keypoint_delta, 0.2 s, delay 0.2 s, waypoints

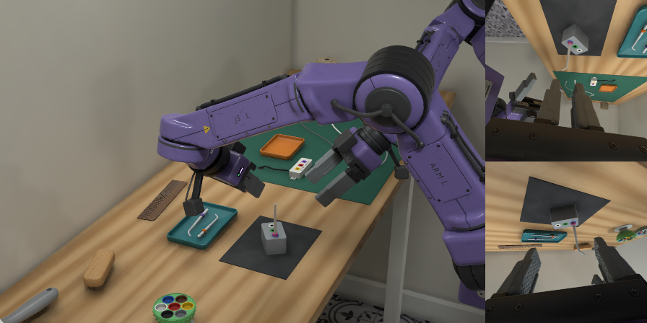R 130 651 1162, -73 67 -10, 13 0 -99, 78. L 1 602 1082, 48 71 52, -74 0 67, 20. Camera 776, -1 46 89, 100 2 0

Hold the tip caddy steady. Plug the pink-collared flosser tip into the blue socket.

done
